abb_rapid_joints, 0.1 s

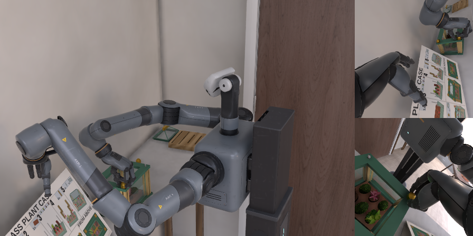R joints 103 3 -66 62 130 -110 -106, 396 182 172, 0 0 -100, -97 -26 -1, 19, tips 17 27 124, 25 64 125, 6 62 125, -13 40 67. L joints 13 86 33 92 109 -103 -25, 450 500 334, 1 -1 -100, -76 64 -1, 96, tips 17 13 122, 29 -106 123, 6 -107 125, -18 -107 121. Torso joints 571. Camera -452 1289 1015, 44 -81 -39, -88 -47 -3
T_ROB_R: MoveAbsJ [102.7,2.6,-65.9,61.7,130.0,-110.3,-106.2], vmax, fine, tool0;
T_ROB_R: g_MoveTo 19.4;
T_ROB_R: Set_thumb [16.7,27.4,123.8];
T_ROB_R: Set_index [25.0,64.0,125.5];
T_ROB_R: Set_middle [5.6,62.5,125.0];
T_ROB_R: Set_ring [-13.1,40.3,66.8];
T_ROB_L: MoveAbsJ [13.1,86.3,33.2,91.5,108.9,-103.0,-25.3], vmax, fine, tool0;
T_ROB_L: g_MoveTo 96.0;
T_ROB_L: Set_thumb [16.9,12.7,121.9];
T_ROB_L: Set_index [29.1,-106.0,123.5];
T_ROB_L: Set_middle [5.6,-106.9,124.6];
T_ROB_L: Set_ring [-18.0,-107.0,121.0];
Set_torso [571.1];

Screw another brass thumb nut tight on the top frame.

T_ROB_R: MoveAbsJ [103.4,3.0,-67.2,61.6,131.2,-109.5,-106.7], vmax, fine, tool0;
T_ROB_R: g_MoveTo 14.8;
T_ROB_R: Set_thumb [16.7,31.4,122.8];
T_ROB_R: Set_index [25.0,59.0,124.4];
T_ROB_R: Set_middle [5.6,60.5,124.0];
T_ROB_R: Set_ring [-13.2,40.2,66.9];
T_ROB_L: MoveAbsJ [13.1,86.3,33.1,91.6,108.9,-103.0,-25.3], vmax, fine, tool0;
